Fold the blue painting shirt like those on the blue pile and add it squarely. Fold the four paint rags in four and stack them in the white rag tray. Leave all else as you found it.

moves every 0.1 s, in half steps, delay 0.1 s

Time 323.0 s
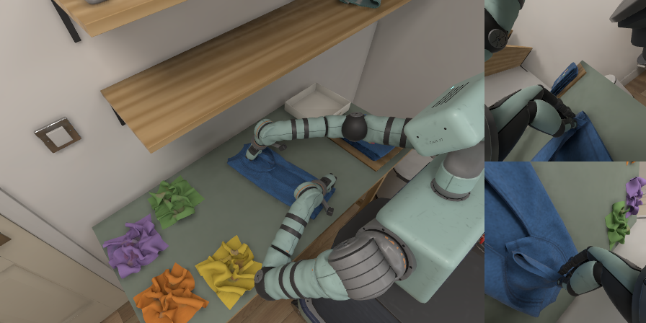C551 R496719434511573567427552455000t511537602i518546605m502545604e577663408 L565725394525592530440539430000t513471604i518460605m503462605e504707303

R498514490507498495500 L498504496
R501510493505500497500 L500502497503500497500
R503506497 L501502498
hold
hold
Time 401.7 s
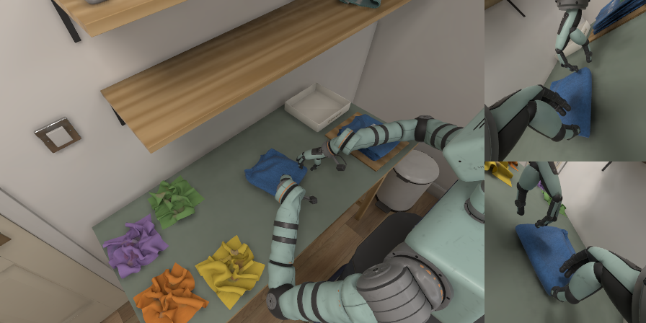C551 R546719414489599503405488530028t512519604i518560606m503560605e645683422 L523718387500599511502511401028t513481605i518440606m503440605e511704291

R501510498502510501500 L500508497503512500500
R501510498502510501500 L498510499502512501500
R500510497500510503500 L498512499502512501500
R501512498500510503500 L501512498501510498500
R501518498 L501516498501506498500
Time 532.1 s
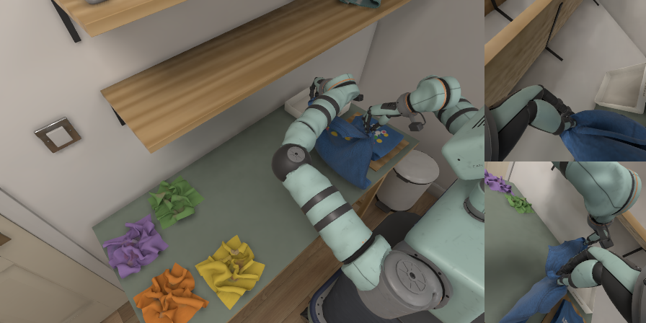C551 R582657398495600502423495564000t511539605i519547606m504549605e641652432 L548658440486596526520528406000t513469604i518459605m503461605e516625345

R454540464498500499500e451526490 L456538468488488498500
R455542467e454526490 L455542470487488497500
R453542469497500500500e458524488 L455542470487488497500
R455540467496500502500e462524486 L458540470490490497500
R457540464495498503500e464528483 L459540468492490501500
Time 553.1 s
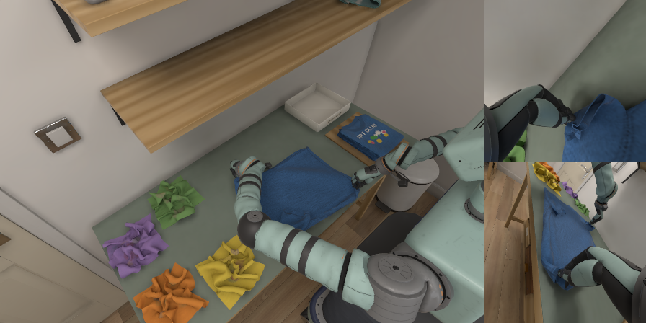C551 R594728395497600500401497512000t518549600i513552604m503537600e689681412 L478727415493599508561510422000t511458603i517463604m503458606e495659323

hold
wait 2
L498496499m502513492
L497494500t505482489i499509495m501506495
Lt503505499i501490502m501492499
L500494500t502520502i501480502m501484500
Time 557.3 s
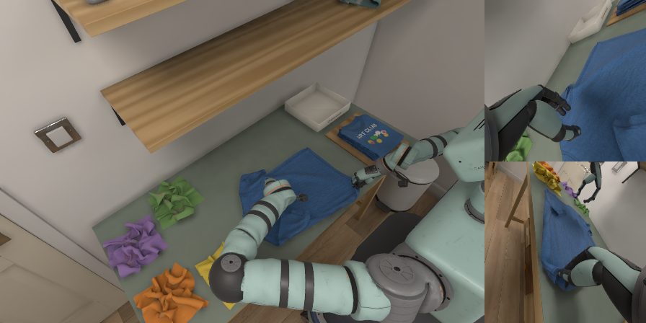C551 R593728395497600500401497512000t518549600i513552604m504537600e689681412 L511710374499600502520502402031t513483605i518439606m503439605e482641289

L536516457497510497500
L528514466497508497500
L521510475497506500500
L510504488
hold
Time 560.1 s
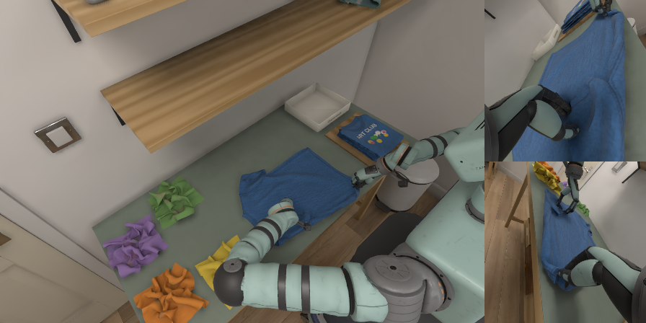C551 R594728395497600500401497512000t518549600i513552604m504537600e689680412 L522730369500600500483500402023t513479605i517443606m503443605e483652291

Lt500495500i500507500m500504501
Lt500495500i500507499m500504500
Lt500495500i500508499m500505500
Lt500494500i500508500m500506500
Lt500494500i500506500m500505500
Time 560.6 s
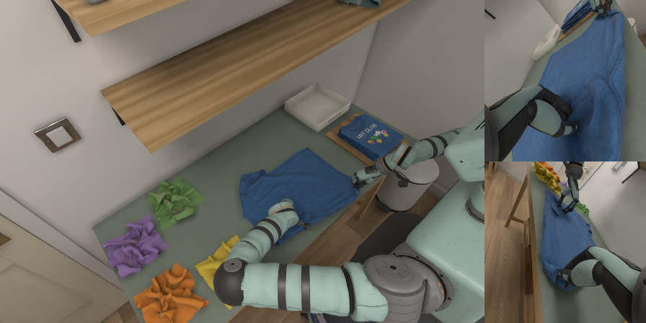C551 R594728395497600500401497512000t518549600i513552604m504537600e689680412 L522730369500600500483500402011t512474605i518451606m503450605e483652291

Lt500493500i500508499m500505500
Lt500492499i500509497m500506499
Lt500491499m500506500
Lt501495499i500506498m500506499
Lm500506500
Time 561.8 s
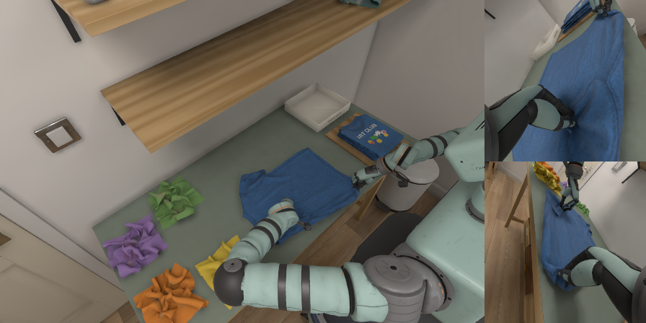C551 R594728395497600500401497512000t518549600i513552604m504537600e689680412 L522730369500600500483500402000t512467605i518458605m502460604e483652291

L500500500
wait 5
L500500500
L497494500
L496486499
L494474498
L493466499
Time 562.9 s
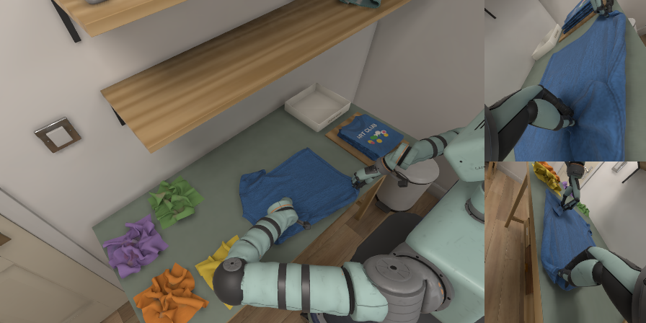C551 R593728396497600500401497512000t518549600i513552604m504537600e689680412 L521727369500600500483500401000t512466605i518458606m503460604e483649291

L496470499
L497478497
L498488499t507463478
hold
hold
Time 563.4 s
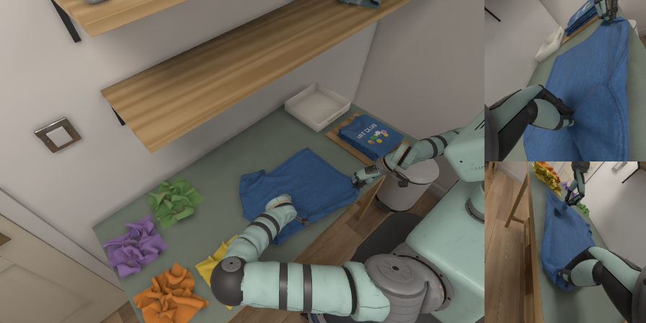C551 R594728395497600500401497512000t518549600i513552604m504537600e689680412 L520723369500600499483500401000t511465605i518458605m503460604e483645290

hold
hold
hold
hold
hold
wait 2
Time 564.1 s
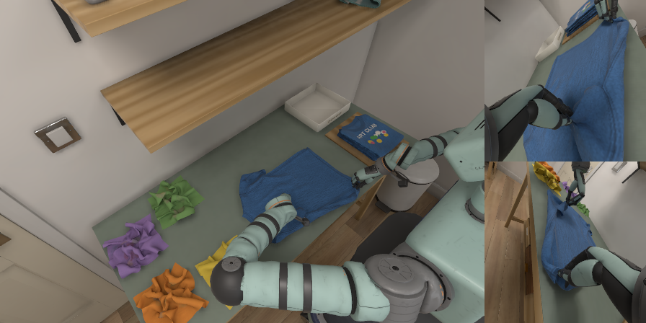C551 R593728395497600500401497512000t518549600i513552604m504537600e689680412 L520723369500600499483500401000t509460603i518459605m503460604e483645290

hold
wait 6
R501490498498502499500 L498492499
R500482500498502496500 L496488502500498500500
R496476505495502493500 L495484503500496500500
R495472506494504492500 L492482506500494500500
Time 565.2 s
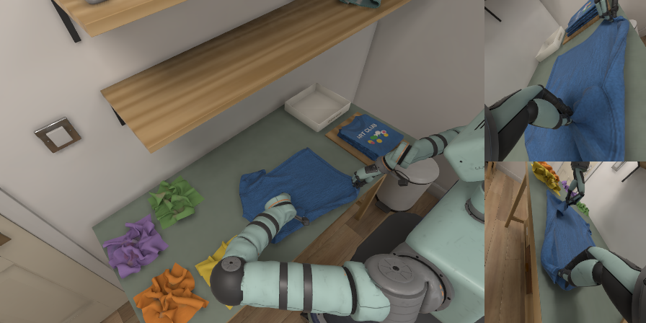C551 R593726396499600499401499513000t518549600i513552604m504537600e687679414 L519721370500600499484499401000t509460603i519459605m503460604e482644290

R494472508492504491500 L488484508500494500500e500486506
R491476511491504489500 L487488510502494501500e501488508
R490484515489506491500 L487492510503494500500
R489490517491506492500 L484496513503492500500
R486494517491506492500 L483498514503492500500
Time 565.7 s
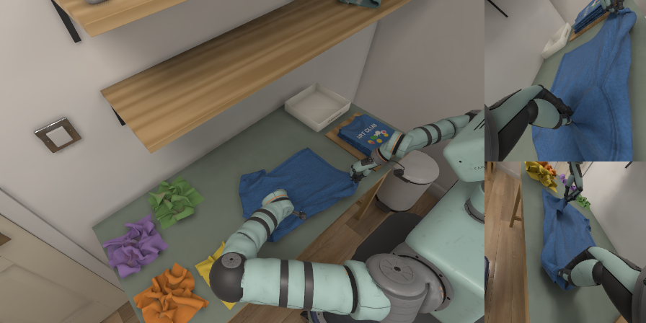C551 R591720399508599490402509517000t518550600i513553604m504537600e681674420 L516719373500600501490501401000t509460603i519459605m503460604e483642291

R483496517489506491500 L483498514503494500500
R480496520491506489500 L483500514503494500500
R482496521492506491500 L483500514504492501500
R485498518491506492500 L484502513504492501500
R486502517491506492500 L487504510503492500500
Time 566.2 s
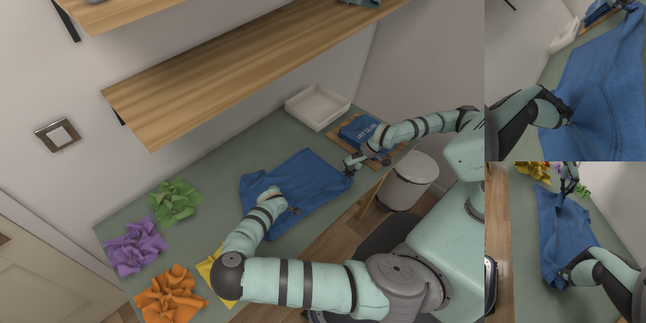C551 R586720404516597480404520521000t519550600i513553604m504536600e674673424 L510720377500600503497503400000t509460603i519459605m503460604e483644292

R486508517491504492500 L488508511503492500500
R487512515489504491500 L488510511504492501500
R488514514492504491500 L489512509504494501500
R491516511494504492500 L489512507503494500500
R494514508494502495500t499520486 L493510505
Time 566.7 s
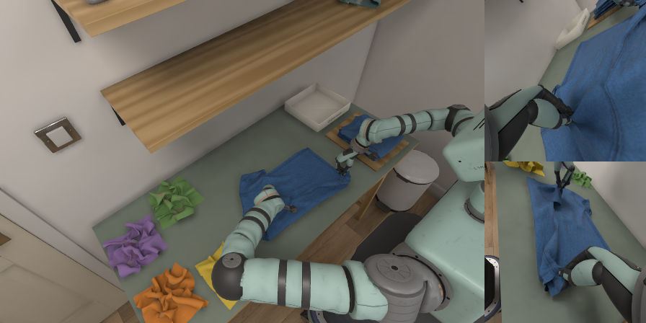C551 R582723408523593471407530523000t519550600i513553604m504536600e667674425 L507723381500600506503506400000t509460603i519459605m503460604e483648293

R496508505495502496500 L495506503502496501500
R499502502
L501498498
R501498498
hold
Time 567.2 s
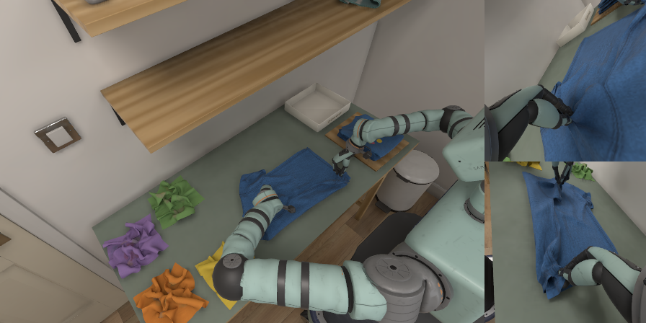C551 R582725409525591468409533523000t519551600i513553604m504536600e666674425 L506725381499600507506507400000t509460603i519459605m503460604e483650293

hold
R500498500496498499500
R499498502491498495500 L503498497
R499498504485496493500 L504500495
R499498504479494490500i504478491 L505502494
R499498504476494488500 L505502494
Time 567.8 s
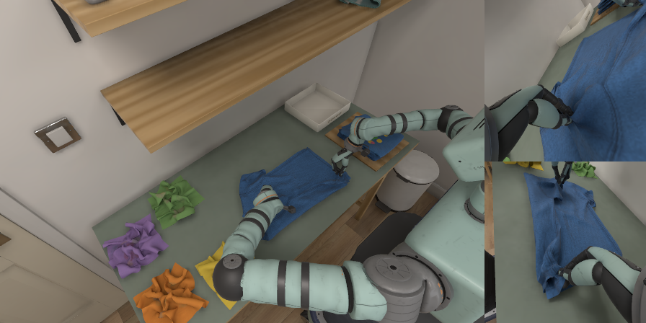C551 R581726410530587461410539518000t519551600i513553604m504536600e663674426 L506725381499600507506507400000t509460603i519459605m503460604e483650292

R496500505476494488500 L505500494
R496500505476494488500 L505500494
R498498506475494487500 L504502493
R499500504475494487500 L504502493
R498500506476494488500 L505502494
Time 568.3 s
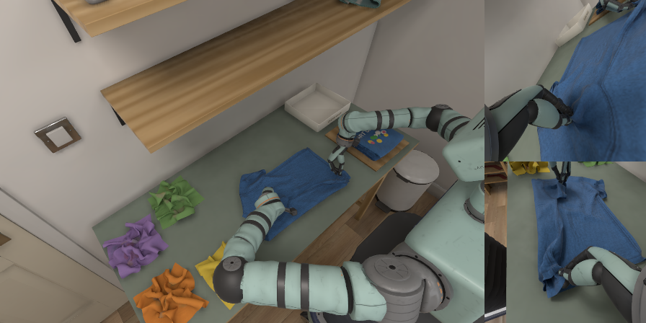C551 R581726411543571444415553502000t519551600i513553605m504536599e654674427 L507726380499600507506507400000t509460603i519459605m503460604e483652291

R497498503478494489500 L505502494
R497498503479496490500 L505500494
R500498503484496491500 L504500495
R500498500488496495500
R500498500494498498500 L503498497
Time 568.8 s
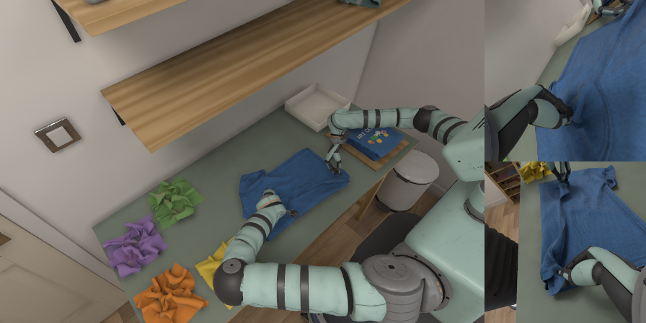C551 R580726412552554434421560487000t519551600i513553605m504536599e646674426 L508727379499600507506507400000t509460603i519459605m503460604e483652291

hold
hold
hold
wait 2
R500496503t498515489i504480491m500502501 L502496501t508473484i497519489m502507496
R496496507t496497499i504489496m499511504 Lt505491495i498504497m501497499
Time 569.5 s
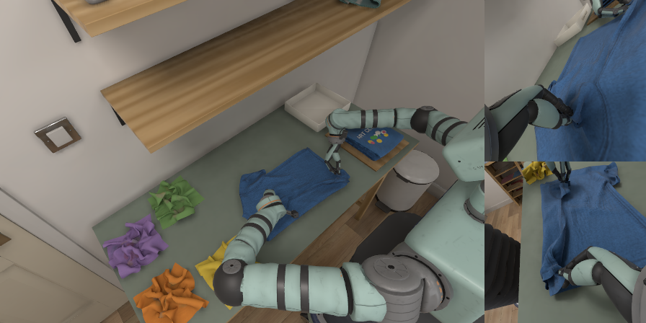C551 R580725413553553433421560485000t519551600i514553605m504536600e645674426 L508727379499600507506507400000t509460603i519459605m503460604e483652291

R494496508t495480504i503501500m499518505 Lt504513501i500486501m499484502
R494496508t492469505i501508501m500520504 L502496501t504521502i500481501m500484500
R494496508t491468504i501511501m501515502 L502494501t505527502i499480500m500487500
R494494508t494476502i502509501 Lt502518501i499488499m501491500
R495494509t498491500i501503500 L502494501t500507500i500497499m500496500
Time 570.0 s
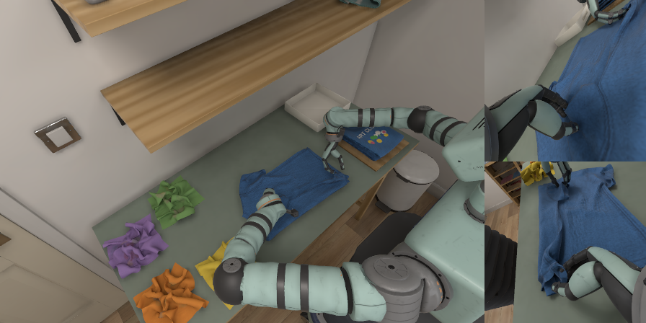C551 R578725415553553433421560485029t512518604i517561605m504559605e642674426 L508727379499600507506507400030t513482604i517439605m503441605e483652291

R494494508t500499500 Lt499500500
Rt501502500i500499500 Lt500498500
R500496500
R498490506504502501500 L501492498
R493482515510504503500 L501484498
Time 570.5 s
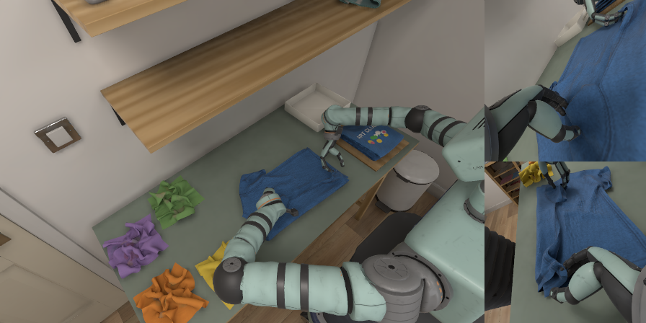C551 R576724417552554434421560487030t513518604i518561605m504560605e640673427 L508726379499600507506507400030t513482604i518439605m503439605e483652292

R488476521516504506500 L501478498500498500500
R484470526521504510500 L501474498
R482466527525506511500 L500470500500498500500
R484466526526508509500 L502468501500496500500
R488468524526510509500 L502468501500496500500
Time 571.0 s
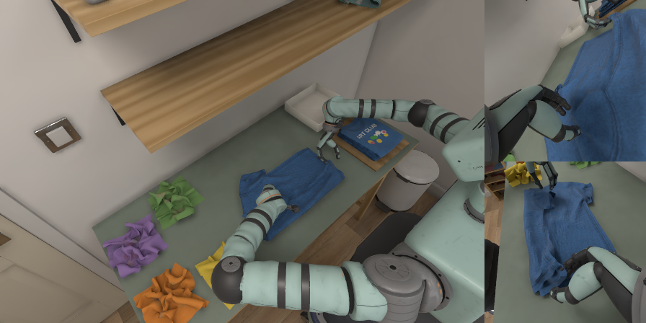C551 R571717425544570444416554503030t513518604i518560605m504560605e642667429 L508719380499600507508507401030t513482604i518439605m503439605e483648291

R490472521526512509500 L499470502500496500500
R491474516526512509500 L495472503500492500500
R493474515526514509500 L493472505503490500500
R494476513526514509500 L491474508503490500500
R494480510525512511500 L485476508502490501500
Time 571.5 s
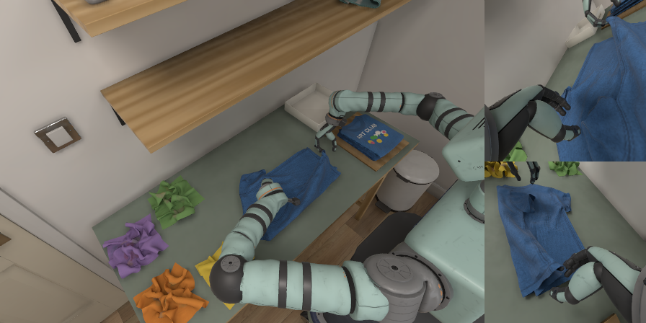C551 R568711430531586459414543526030t513518604i518560605m504560605e648663431 L506712381499600508515508401030t513482604i518439605m503439605e483644291

R496484507524512509500 L485478508502490501500
R499486504520512507500 L485480508500492500500
R502488501516508506500 L489484507500494500500
R503492500512506505500 L493490505502494501500e501492508
L497494503
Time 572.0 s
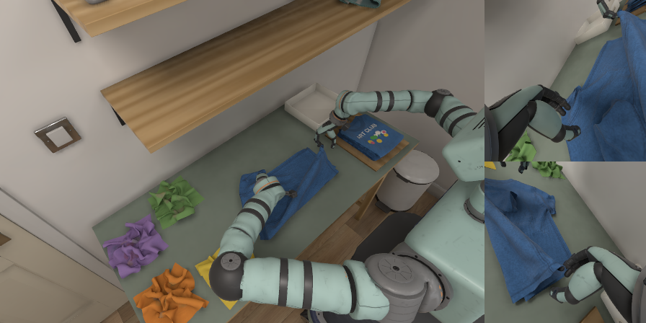C551 R567709432521594472414531540030t513518604i518560605m504560605e652661431 L502708384498600508523508403030t513482604i518439605m503439605e483642292

L500496500
hold
hold
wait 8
R506492492503502500500
R512488486504506501500
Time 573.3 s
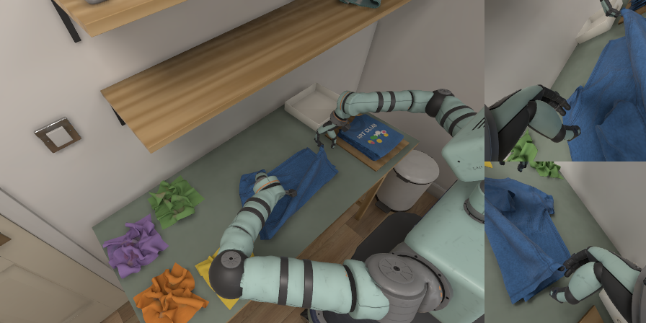C551 R567709432521594473414531541030t513518604i518560605m504560605e653660431 L502708384498600508523509403030t513482604i518439605m503439605e483641292

R516484477506508502500
R523482470507510501500
R525482467509512502500
R527482465509514502500
R528486463509514502500
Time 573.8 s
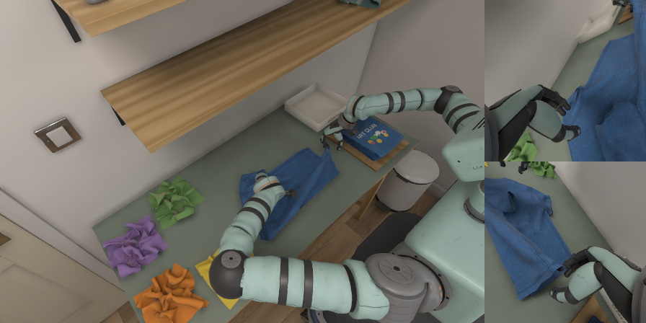C551 R572705425517596478418526551030t513518604i518560605m504560605e659657431 L502708384498600508523509403030t513482604i518439605m503439605e483641292

R526492462509514502500e515498497
R526496462507516501500e511502496
R526500462507516501500
R526504462507514501500
R525504464507514501500
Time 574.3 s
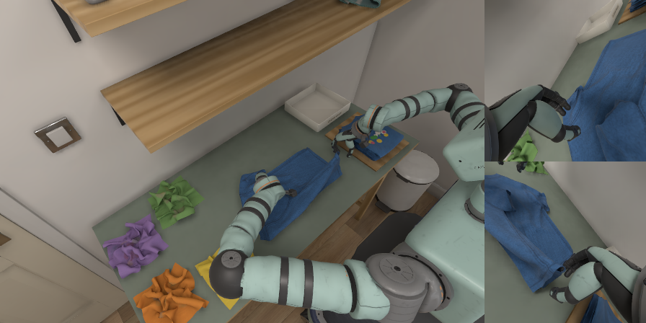C551 R580704416512598483426520564030t513518604i518560605m504560605e664656431 L502708384498600508523509403030t513482604i518439605m503439605e483641292

R524506465509516502500
R521508465509516502500
R520510467506516500500
R520512470504516498500
R519514471501516498500
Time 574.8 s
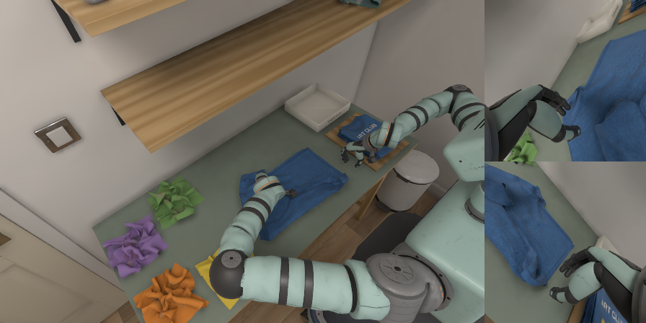C551 R586707407509599489437514576030t513518604i518560605m504560605e662658431 L502708384498600508523509403030t513482604i518439605m503439605e483641292

R518518473501516498500
R515520476501518498500
R510520482501518496500
R501518493498516493500
R493516502495514493500
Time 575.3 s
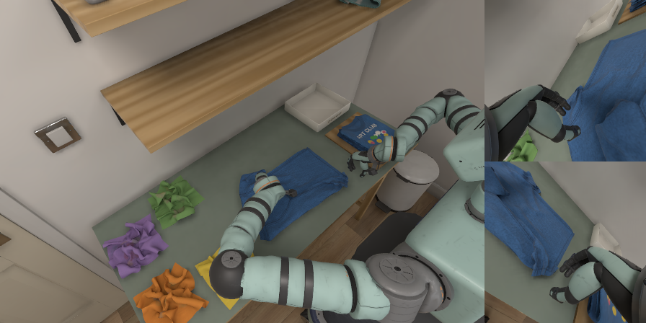C551 R589713401509599489450514585030t513518604i518560605m504560605e657661431 L502708384498600508523509403030t513482604i518439605m503439605e483641292

R487514513494512492500
R483512520492512491500
R481514523495512493500
R479520522497512495500
R480524520498512496500
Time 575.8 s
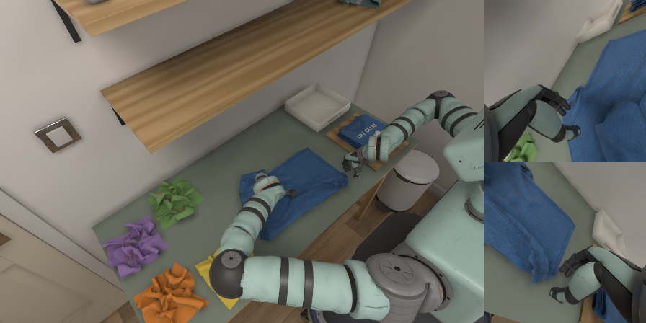C551 R585718406515597482462523590030t513518604i518560605m504560605e651663430 L502708384498600508523509403030t513482604i518439605m503439605e483641292

R482524519501512498500
R486520517503508500500
R490514512503506500500
R495506506
hold
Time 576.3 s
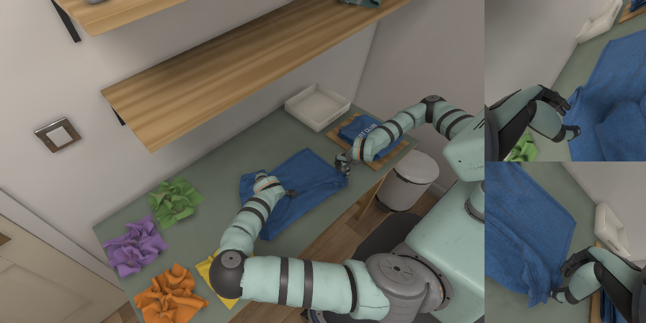C551 R580724411515597481471523593030t513518604i518560605m504560605e648666429 L502708384498600508523509403030t513482604i518439605m503439605e483641292

hold
hold
hold
Re505522494
Re513554482
Re514576470
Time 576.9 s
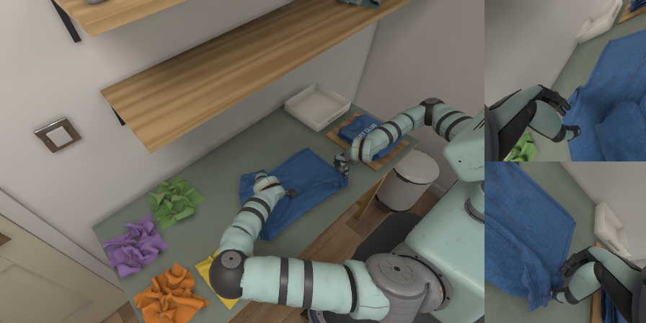C551 R580724411515597481471523593030t513518604i518560605m504560605e649672428 L502708384498600508523509403030t513482604i518439605m503439605e483641292

R501498498e511582462
Re509582455
R503496497t500496500i500504500m500504500e503572456
R503492497503500503500t500491500i500510500m500510500
R503486497508500506500t500486500i500514500m500515500
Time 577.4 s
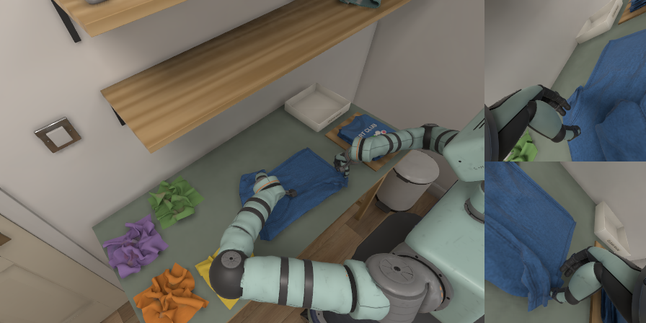C551 R580724411514597481470522593037t513514604i518564605m504564605e652689418 L502708384498600508523509403030t513482604i518439605m503439605e483641292

R503478497512502507500t500486500i500514500m500514500
R503474497515504510500
R503474497517504511500
R504478495518502513500
R504484493521502512500
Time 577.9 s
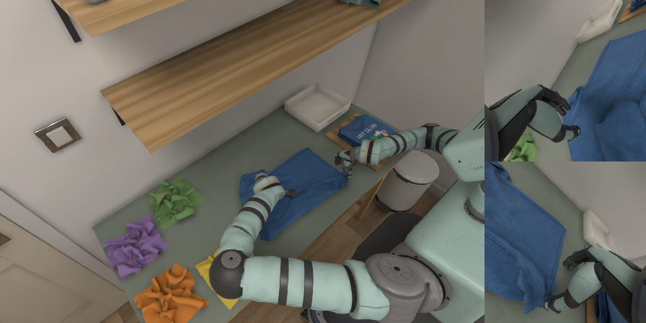C551 R580718411504600495471506596065t513501604i518578606m504578605e653688419 L502708384498600508523509403030t513482604i518439605m503439605e483641292

R505492488521502510500
R505498481520502507500e497528479
R506500474520504507500e493544465
R504502464522502508500e495570438
R505502463523502506500e504604389
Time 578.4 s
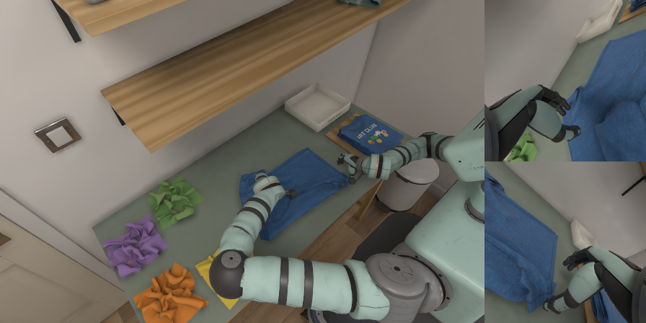C551 R581718406495599515474484595065t513500604i518578605m504578605e653699410 L502708384498600508523509403030t513482604i518439605m503439605e483641292

R509502471523504504500e510582401 L501496498
R509508476522504505500e509532452
R506524487513502503500e512504492
R504536495506500500500e515496504
R503536500e512496505
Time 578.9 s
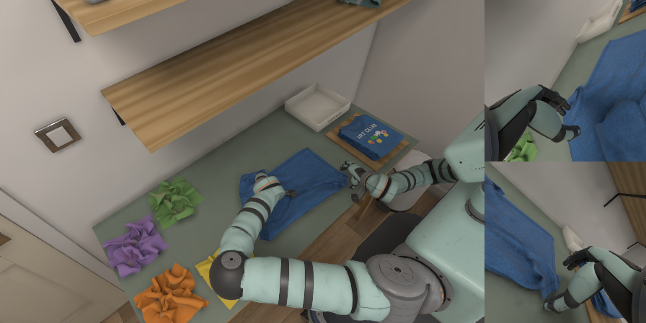C551 R582723401493595530477469592065t513500604i518578605m504578605e656710397 L501708384498600508523509403030t513482604i518439605m503439605e483641292

R502530501e512500502
R499514504e506500502
R497502510e500496506
R494496516
R495492522
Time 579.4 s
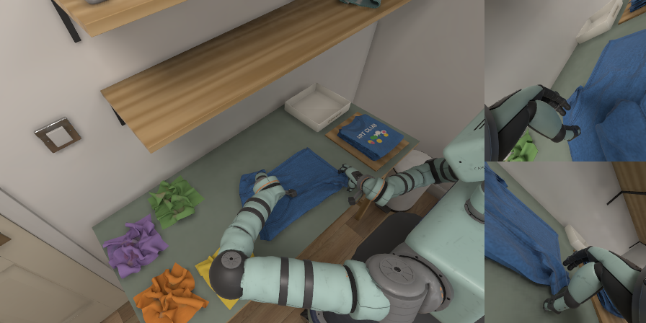C551 R581727404493595530477469592065t513500604i518578605m504578605e657709397 L501708384498600508523509403030t513482604i518439605m503439605e483641292

R495486525
R495482525
R495482527
R495486527
R496490530
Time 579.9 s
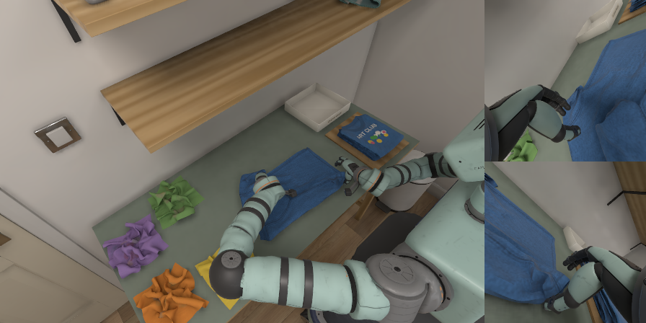C551 R579724411493595530476469592065t513500604i518578605m504578605e657706402 L502708384498600508523509403030t513482604i518439605m503439605e483641292

R497492531e499474533
R496496530
R494498532
R496502530
R494502529
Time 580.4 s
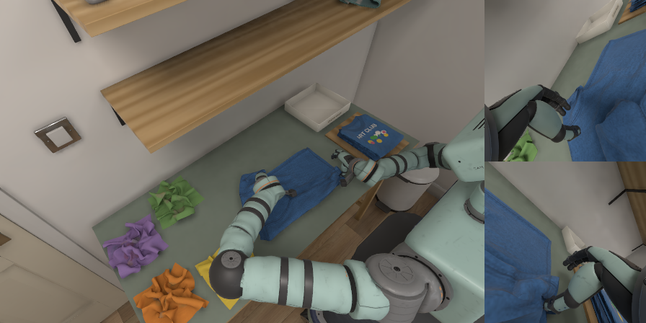C551 R578724420493595530477469592065t513500604i518578605m504578605e657700409 L501708384498600508523509403030t513482604i518439605m503439605e483641292

R493502530
R493500530e498474524
R493498530
R493496530
R491496529
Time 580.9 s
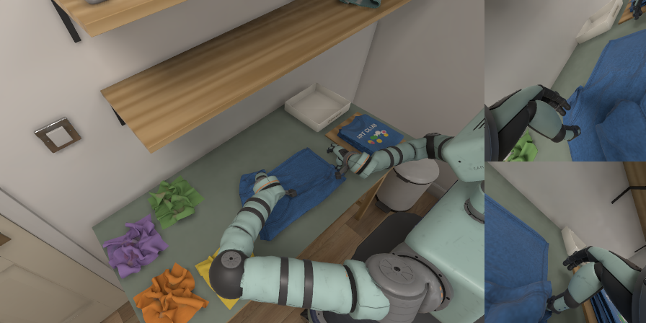C551 R575725429493595530477469592065t513500604i518578605m504578605e656694415 L501708384498600508523509403030t513482604i518439605m503439605e483641292

R491496526499498502500
R492492525494494500500
R492484522493492499500
R492478522494492498500e496468523
R493474520494492498500e496466523
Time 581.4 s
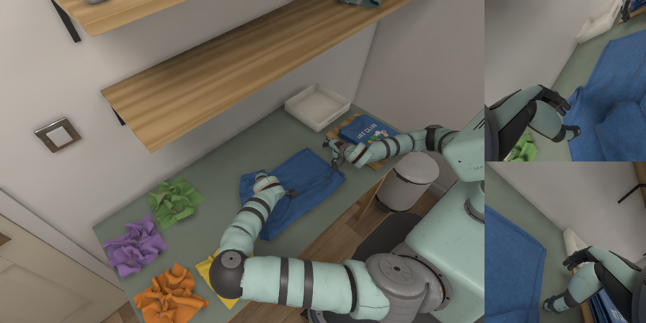C551 R572723436492596525472474592065t513500604i518578605m504578605e655687420 L502708384498600508523509403030t513482604i518439605m503439605e483641292

R491470516493492499500
R493470512493494499500
R496476507496496499500
R498482506496496499500
hold
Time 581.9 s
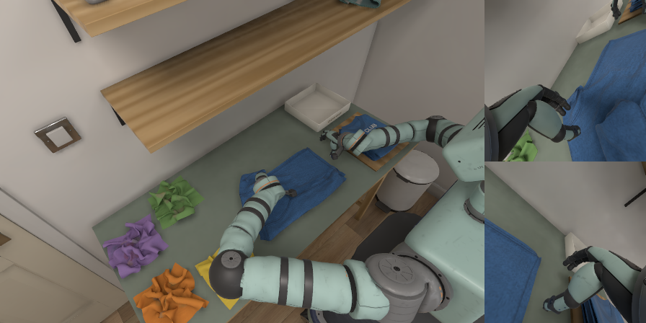C551 R570717439493598519466479592065t513500604i518578605m504578605e655682423 L502708384498600508523509403030t513482604i518439605m503439605e483641292

R501494498500500500500
hold
hold
R496498502500498500500t500505500i500497500m500496500 L498496506500498500500t500499500i500501500m500501500
R489498507498496499500t500510500i500492500m500491500 L490498515498494499500t500495499i499502500
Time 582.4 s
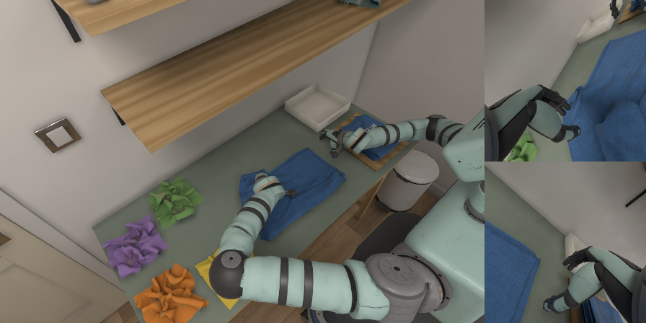C551 R569716440493598519466479592064t513501604i518578605m504578605e655682423 L501708384498600508524509403030t513482604i518439605m503439605e483641292

R485498511496494499500t500513500i500489500m500488500 L485498524498490499500t500499500i500501500
R481498513494492498500t500512500i500489500m500488500 L481498531497488500500t500495499i500502500m500502499
R477498515494490498500t500511500i500489500m500488500 L479500537497486500500t500502500i500500501m501500500
R477498515494488498500t500501500i500498500m500499500 L477502540497484500500m500499500
R476498513493488496500t501513498i500491498m500496499 L477502540497484500500m500499500
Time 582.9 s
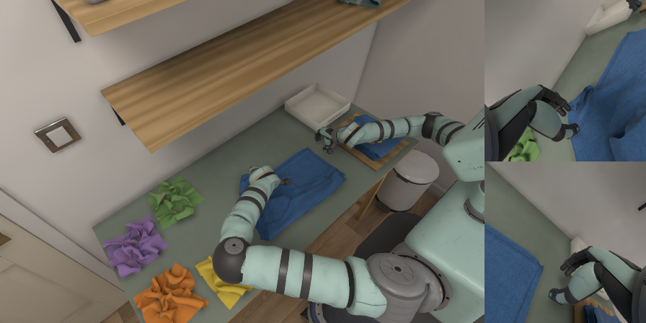C551 R563717443494599513458485589033t513517604i518563606m504562605e651679425 L495709394498600505535505407027t513480604i518440606m504441605e484643301

R477500512493488496500t500502500i500495500m500496500 L478502539498484499500
R477500512494490498500t500503500 L479504537498484499500
R477502509494490498500t500506499i500496500m500498500 L481504539497484500500
R478504508493488496500t502521494i499487496m500494498 L481508539497484500500
R478504508493488496500t500502500i500497500m500499500 L482512537496486499500
